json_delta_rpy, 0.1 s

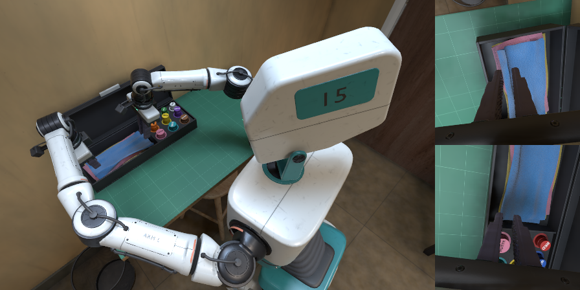R 600 35 895, 19 8 -98, 97 -18 17, 16. L 645 235 892, 15 -15 -98, 97 -18 18, 16. Base. Camera -23 369 1646, 38 -48 -79, -79 -61 -2

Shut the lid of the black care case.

{"right": {"position": {"x": -3.7, "y": -3.2, "z": 3.7}}, "left": {"position": {"x": -0.5, "y": -0.8, "z": 2.5}, "rotation": {"roll": -1.4, "pitch": -0.4, "yaw": 2.7}}}
